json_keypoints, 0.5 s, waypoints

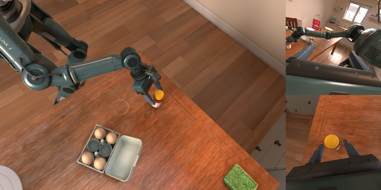R 656 -361 81, 55 -24 -80, -39 -92 0, 65. L 394 85 361, -35 -93 -8, -93 34 11, 110. Camera 562 -708 766, 5 45 -89, 99 6 9
{"right": {"points": [589.3, -332.9, 176.8, 672.0, -322.4, 80.6, 639.0, -400.3, 81.0]}, "left": {"points": [435.8, 196.8, 371.0, 333.1, 106.9, 368.2, 454.6, 62.7, 354.0]}}

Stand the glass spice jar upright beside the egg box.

{"right": {"points": [609.4, -342.0, 146.5, 692.9, -331.4, 51.1, 660.0, -409.2, 51.0]}, "left": {"points": [435.8, 196.9, 370.8, 333.2, 107.0, 367.9, 454.6, 62.8, 353.7]}}
